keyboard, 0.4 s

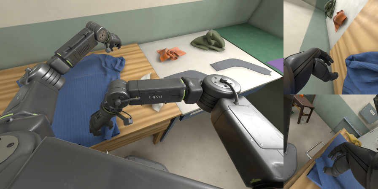R -150 446 139, 0 100 0, -89 0 -46, 30, tips 13 18 104, 18 60 105, 3 61 105, -11 60 103, -23 62 92. L -168 397 639, -25 89 38, -76 6 -65, 30, tips 13 -18 104, 18 -61 105, 4 -61 105, -10 -60 102, -23 -62 91. Base. Head 14 54. Camera 640, 0 82 58, 100 0 0

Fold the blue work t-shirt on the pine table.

R> a2 f16 s2 x4 thumb 0 -2 1 index 0 1 0 middle 0 -1 -1 little 0 -1 0 L> d10 f33 w1 k2 e9 l1 x19 thumb 1 -6 -1 index -1 5 0 middle 0 3 0
